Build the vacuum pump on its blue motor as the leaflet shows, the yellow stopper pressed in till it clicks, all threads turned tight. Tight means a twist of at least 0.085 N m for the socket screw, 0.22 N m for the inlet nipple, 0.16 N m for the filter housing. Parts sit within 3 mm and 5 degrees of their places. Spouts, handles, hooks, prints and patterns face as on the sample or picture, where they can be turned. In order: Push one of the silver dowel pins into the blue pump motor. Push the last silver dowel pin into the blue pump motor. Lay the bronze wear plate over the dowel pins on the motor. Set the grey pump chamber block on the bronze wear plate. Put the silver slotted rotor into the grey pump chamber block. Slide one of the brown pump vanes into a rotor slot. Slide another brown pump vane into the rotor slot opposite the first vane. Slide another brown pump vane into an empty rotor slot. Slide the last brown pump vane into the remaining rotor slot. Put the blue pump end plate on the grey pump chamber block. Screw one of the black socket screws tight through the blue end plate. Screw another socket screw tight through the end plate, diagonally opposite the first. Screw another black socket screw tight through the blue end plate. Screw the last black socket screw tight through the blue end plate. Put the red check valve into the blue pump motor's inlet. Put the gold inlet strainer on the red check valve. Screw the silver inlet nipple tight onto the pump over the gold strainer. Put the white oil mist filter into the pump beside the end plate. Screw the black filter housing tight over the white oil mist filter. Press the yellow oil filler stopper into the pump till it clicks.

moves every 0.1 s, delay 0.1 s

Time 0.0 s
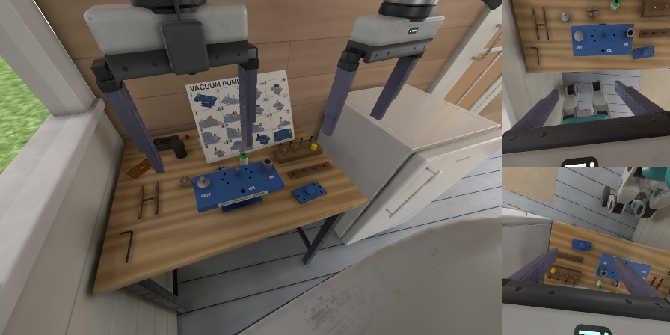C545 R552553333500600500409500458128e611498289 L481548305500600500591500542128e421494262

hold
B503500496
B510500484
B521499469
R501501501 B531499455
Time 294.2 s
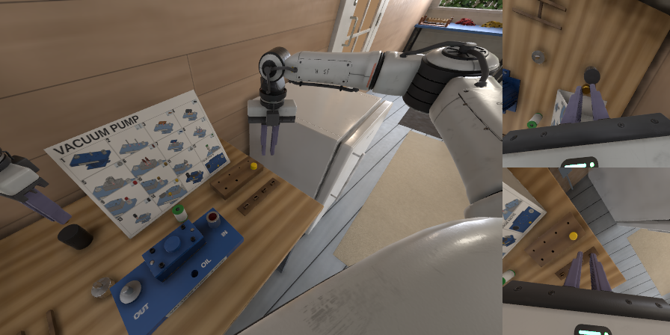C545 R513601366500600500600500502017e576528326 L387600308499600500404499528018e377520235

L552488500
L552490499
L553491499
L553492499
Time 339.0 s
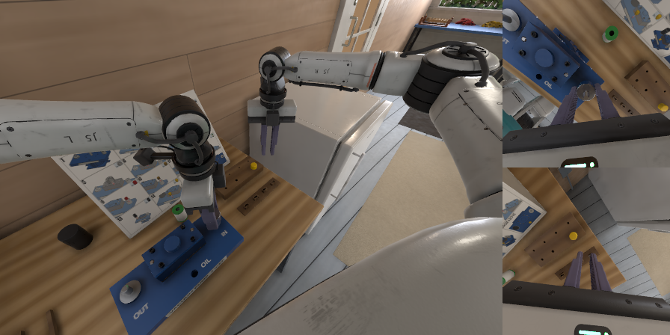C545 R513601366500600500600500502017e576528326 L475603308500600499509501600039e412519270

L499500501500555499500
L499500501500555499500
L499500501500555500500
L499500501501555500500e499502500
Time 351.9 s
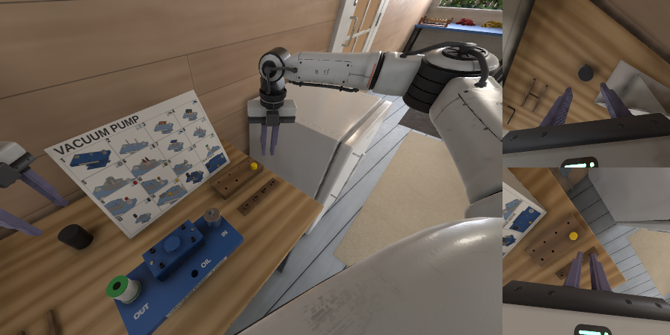C545 R513601366500600500600500502017e576528326 L378602306501600500501500600064e374528231

L495526501500497501500e501506503
L499515500
L500507500
hold
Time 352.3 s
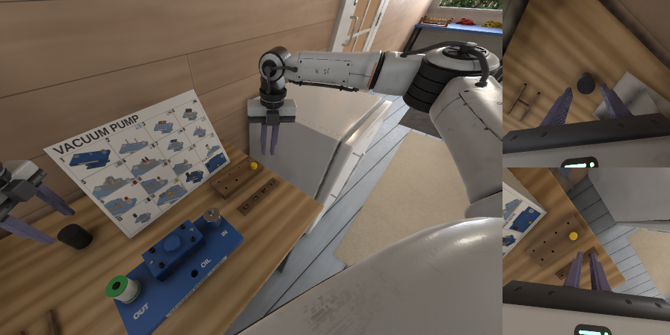C545 R513601366500600500600500502017e576528326 L376611306500600499497501600064e374529232

hold
hold
L501508500
L501517500501500500500
L501521500
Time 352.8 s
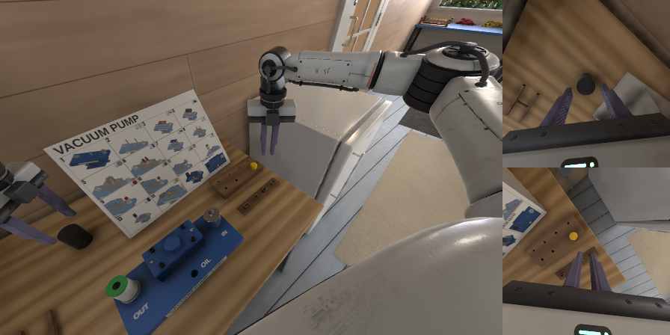C545 R513601366500600500600500502017e576528326 L376614306500600500497500600064e374531233

L500519500
L500517500
L500515500
L500509500
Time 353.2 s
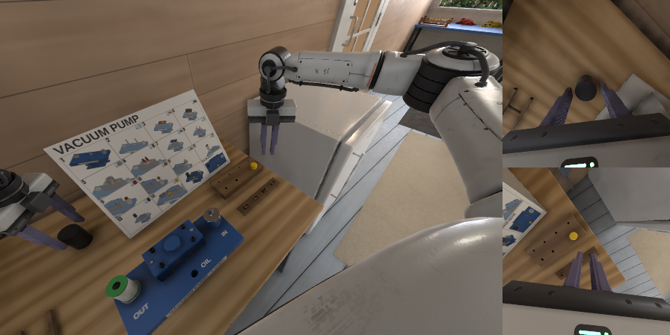C545 R513601366500600500600500502017e576528326 L376622306500600500497500600064e374534233

hold
hold
L500499500500500500478
hold
hold
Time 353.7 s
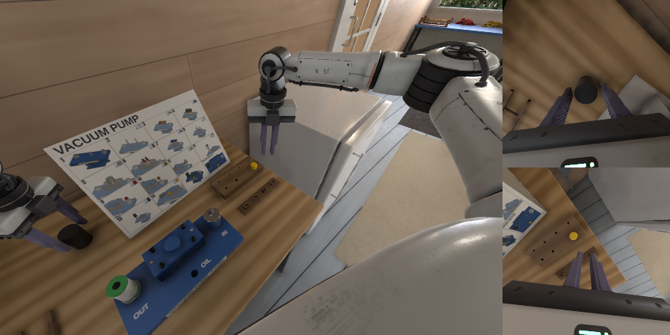C545 R513601366500600500600500502017e576528326 L376623306500600500497500600064e374535234

L500500500
hold
hold
L500498500
L500489500500500500494
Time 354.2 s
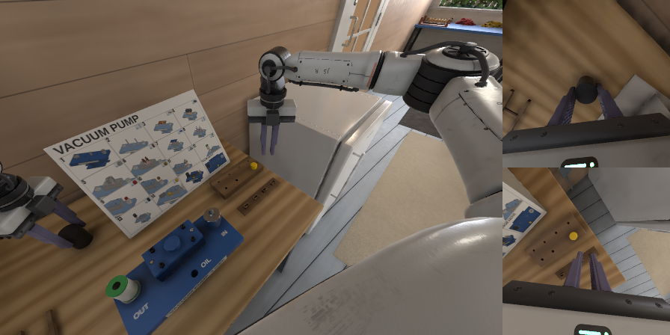C545 R513601366500600500600500502017e576528326 L376623306500600500497500600047e374535233

L502478500500499500500
L506466501500494500500
L511458502500489500500
L518455503500482500500
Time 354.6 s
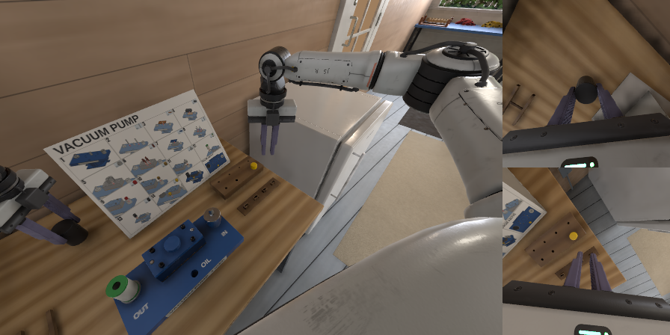C545 R513601366500600500600500502017e576528326 L378612306500600501491499600047e374529232

L525457502499475500500
L532460501499467499500e506477505
L536464500500460499500e506477503
L538470496500456500500e506480503
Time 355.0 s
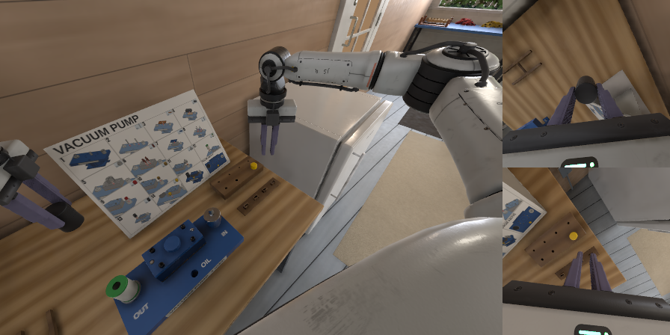C545 R513601366500600500600500502017e576528326 L390594307500600501451500587047e376520233

L539476493500454500500e506483503
L537482491500452499500e505484500
L536486488500452499500
L534489485499452499500
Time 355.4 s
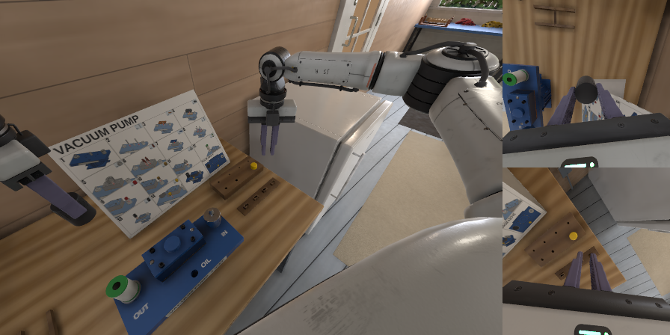C545 R513601366500600500600500502017e576528326 L406584304500600501407499536047e378512233

L532491483500453499500
L531493481500453499500
L530495478500452499500e505484495
L529497475499452499500e505483494
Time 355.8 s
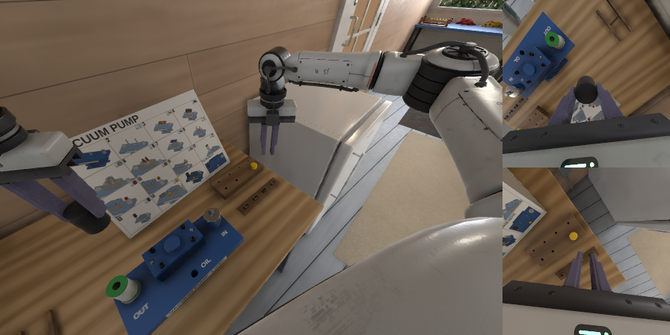C545 R513601366500600500600500502017e576528326 L418580297500600501403500475047e379509232

L527499473499452500500e504485493
L525501470500452500500e503486491
L523502468500453499500e503486489
L519503468500458499500e502488488
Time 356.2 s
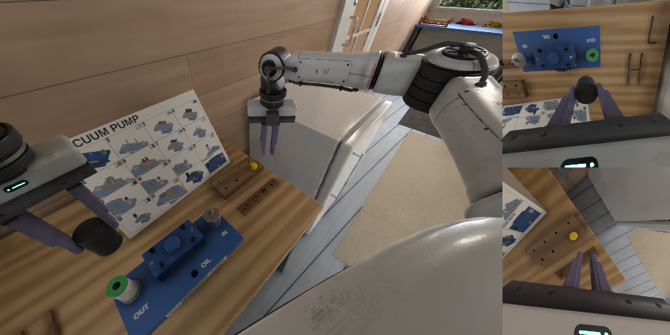C545 R513601366500600500600500502017e576528326 L431580283499600501451500413047e381500227

L515505470499463499500e502490489
L511506476499472499500
L507505483499481500500
L503503492500491500500
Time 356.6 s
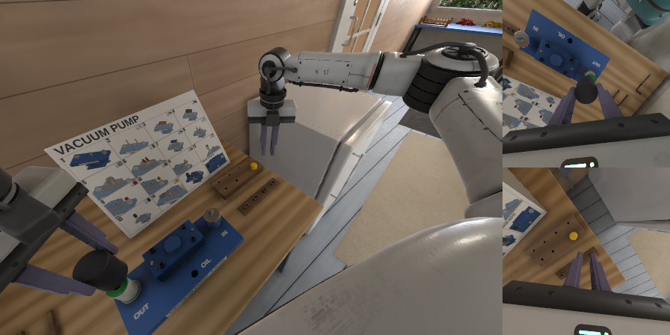C545 R513601366500600500600500502017e576528326 L437583271500600501497501400047e382497224

L501501498500497500500
hold
hold
L500508500
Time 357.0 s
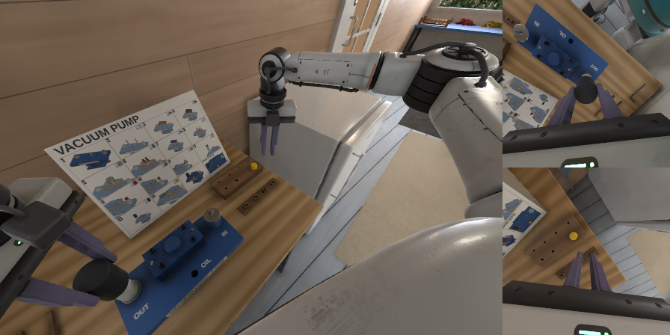C545 R513602366500600500600500502017e576528326 L438583270500600500503500400047e382497223

L500516500
L500521500
L500522500
L500520500
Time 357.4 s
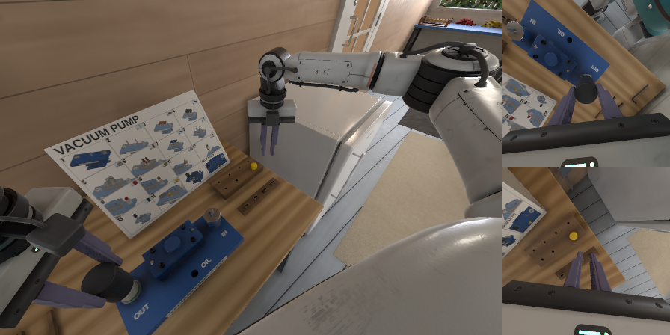C545 R513601366500600500600500502017e576528326 L438589270500600500503500400047e382499226

L500516500
L500509500
L500503500
hold
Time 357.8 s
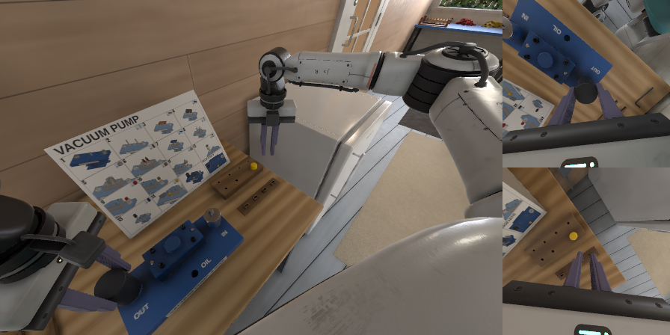C545 R513601366500600500600500502017e576528326 L438596270500600500503500400047e381501229

hold
L500501500
L500503500
L500504500
L500505500
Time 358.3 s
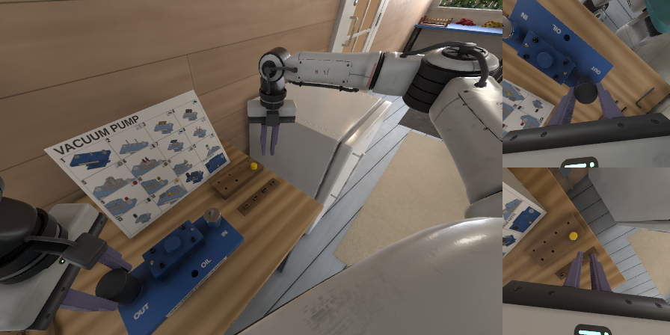C545 R513601366500600500600500502017e576528326 L438597270500600500503500400047e381502229

L500505500
L500505500
hold
L500500500
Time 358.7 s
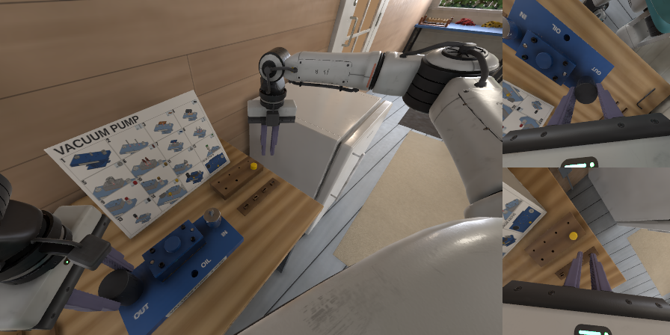C545 R512601366500600500600500502017e576528326 L438598270500600500503500400047e381502230

hold
hold
hold
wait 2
L500500499500524500500
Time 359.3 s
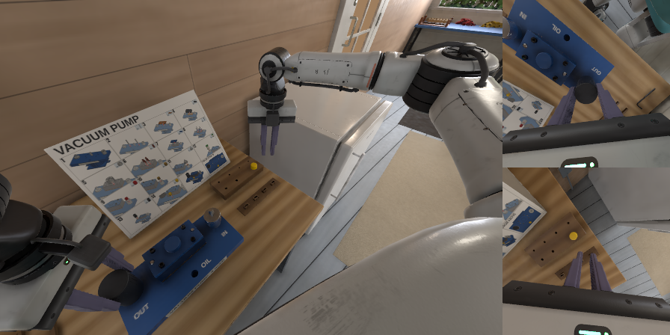C545 R513601366500600500600500502017e576528326 L438598270500600500503500400047e381502230

L500500499500547500500
L500500499500556500500
L500500499500557500500e497506500
L500500499500557500500
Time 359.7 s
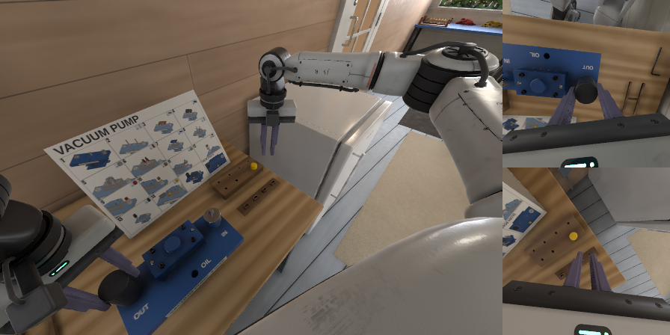C545 R513602366500600500600500502017e576528326 L438598270500600500432500426047e379506230

L500500499500556500500
L499500499500556500500
L499500499500557500500e498506500
L499500499500557500500
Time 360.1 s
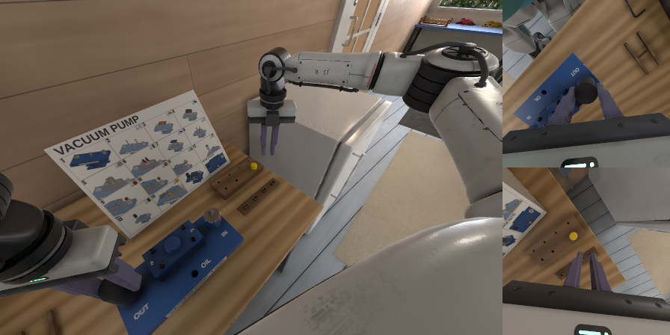C545 R513602366500600500600500502017e576528326 L438598270500600500400500502047e378509230

L499500499500557500500
L499500499500556500500e498506500
L499500499500556500500
L499500499500557500500
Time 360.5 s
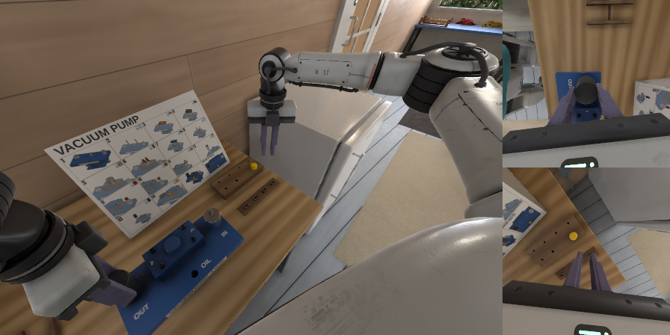C545 R513602366500600500600500502017e576528326 L438598270500600500427500569047e377512230

L499500499500557500500e498505499
L498500499500557500500
L498500499500557500500
L498500499500556500500e499505500
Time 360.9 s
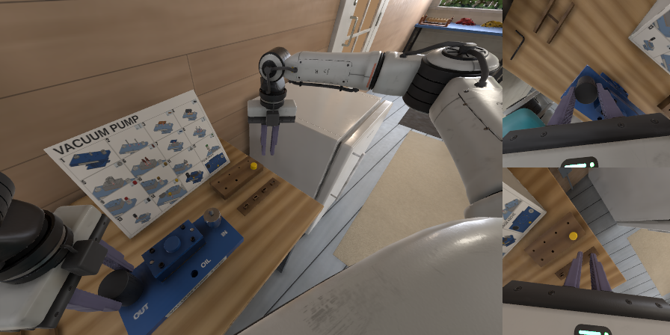C545 R512601366500600500600500502017e576528326 L438598270500600500515500599047e376515231

L498500500500556500500
L498500500500557500500
L499500500500557500500e499504500
L499500500500556500500
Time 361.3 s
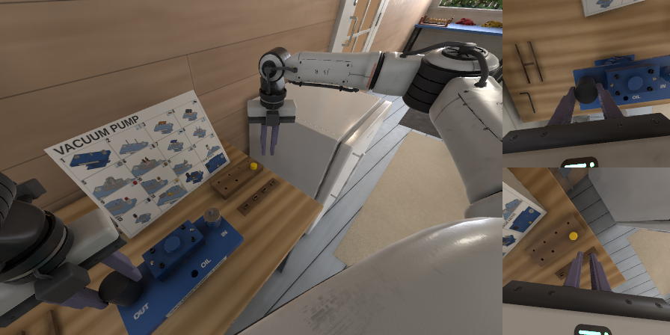C545 R513601366500600500600500502017e576528326 L438598270500600500584500554047e376517231

L499500500500556500500
L499500500500557500500e498505499
L499500500500557500500
L499500500500557500500e499502499
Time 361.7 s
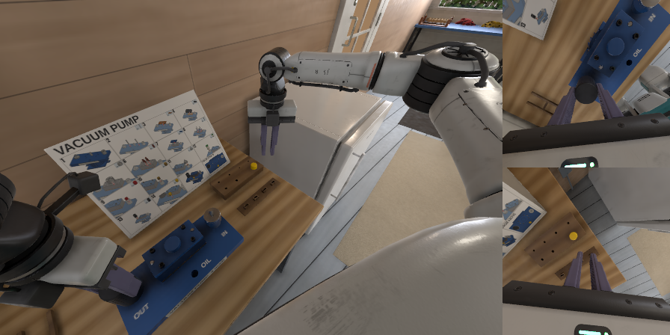C545 R513601366500600500600500502017e576528326 L438598270500600500596500473047e375519231

L499500500500553500500
L499500500500533500500
L500500500500512500500
hold
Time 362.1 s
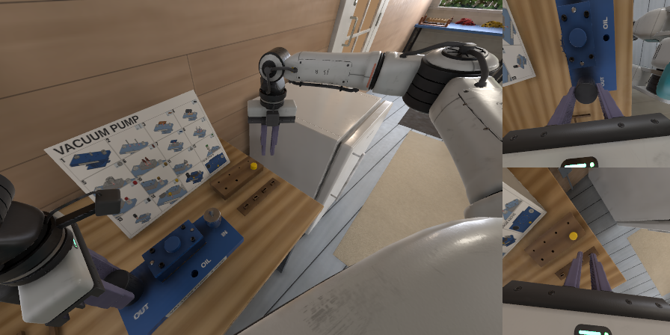C545 R513601366500600500600500502017e576528326 L438598270500600500571500430047e375520231

hold
L500500500500500500510
hold
hold
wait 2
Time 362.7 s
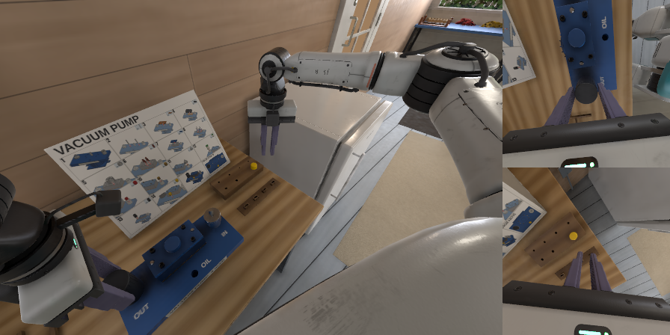C545 R513601366500600500600500502017e576528326 L438598270500600500571500429057e375520231

hold
L500500500500486500500
L500500500500463500500e501496500
L500500500500447500500
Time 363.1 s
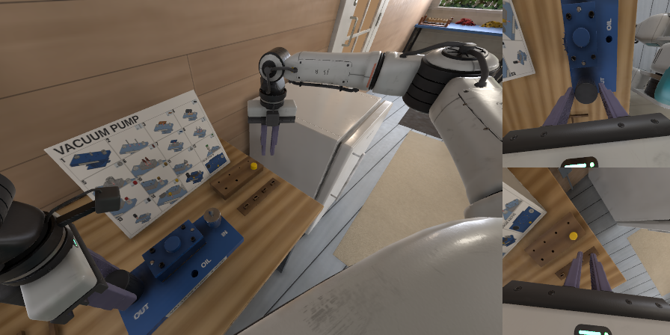C545 R513601366500600500600500502017e576528326 L438598270500600500586500450057e375520231

L500500500500442500500e501495500
L500500500500441500500
L500500500500441500500e501493499
L500500500500441500500
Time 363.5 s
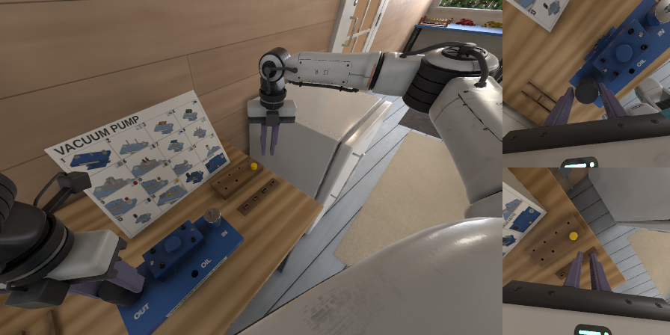C545 R513602366500600500600500502017e576528326 L438599270500600500594500534057e376517231

L500500500500440500500
L500500500500440500500e501496500
L500500500500441500500
L500500500500441500500e500494498
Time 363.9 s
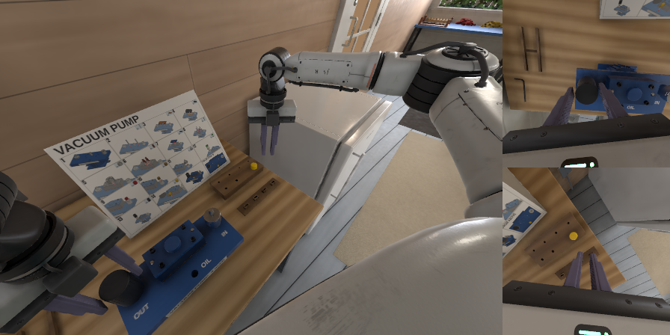C545 R513601366500600500600500502017e576528326 L438598270499600500533500594057e376516231

L500500500500441500500
L500500500501441500500e502493499
L500500500501441500500
L500500500500441500500e502493499
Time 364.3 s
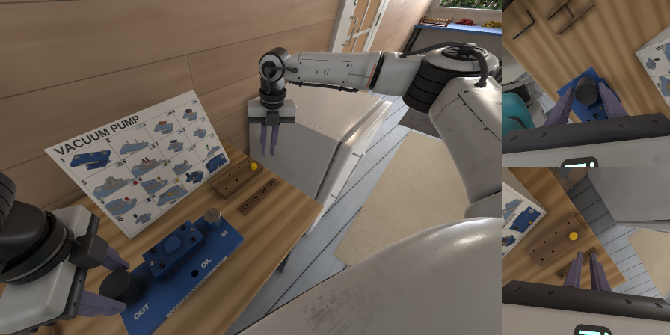C545 R513602366500600500600500502017e576529326 L438599270500600500457500590057e377514231

L500500500500441500500
L501500500500441500500
L501500500500441500500e503491500
L500500500500441500500
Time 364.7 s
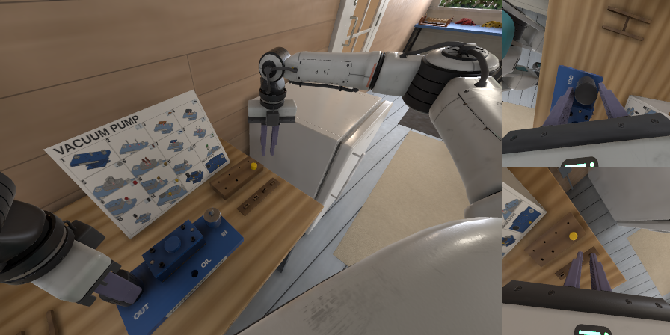C545 R513601366500600500600500502017e576528326 L438599270500600500401500513057e378510231

L500500500500441500500
L500500500500441500500
L500500500500441500500e504491500
L500500500500441500500
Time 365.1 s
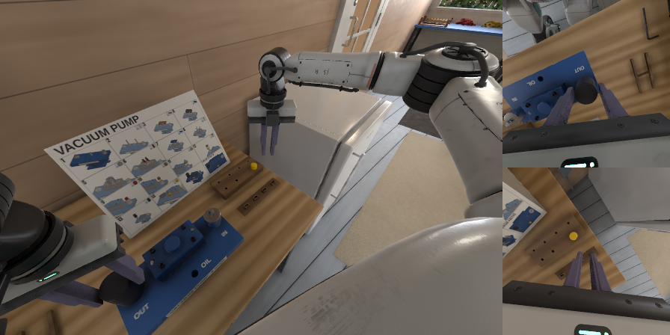C545 R513602366500600500600500502017e576528326 L438599270500600500427500432057e379507230

L500500500500441501500
L500500500500441501500e504490500
L500500500500441500500
L500500500500454500500
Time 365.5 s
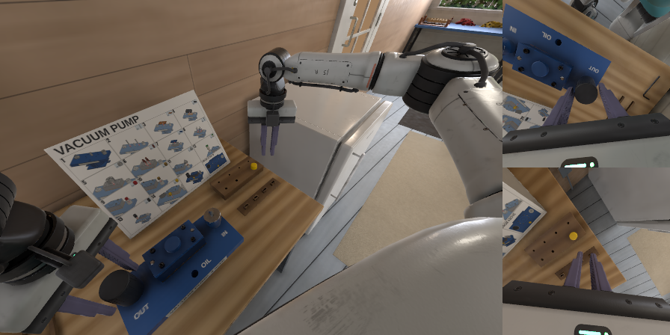C545 R513602366500600500600500502017e576528326 L438599270500600500496500400057e381504230

L500500500500478500500
L500500500500494500500
hold
hold
